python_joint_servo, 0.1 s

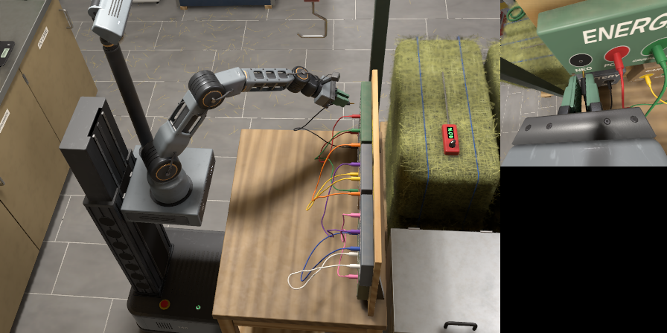R joints -34 36 81 -72 28 -92, 661 297 265, 85 2 -52, 3 -100 0, 12. Torso joints 524. Base. Camera 699 -1162 1812, -17 59 -79, 98 14 -10
arm.servo_j([-0.586, 0.622, 1.410, -1.253, 0.495, -1.612])
arm.gripper.move(0.012)
torso.move(0.524)
base.move(0.000, 0.000, 0.000)

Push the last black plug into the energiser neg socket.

arm.gripper.move(0.000)
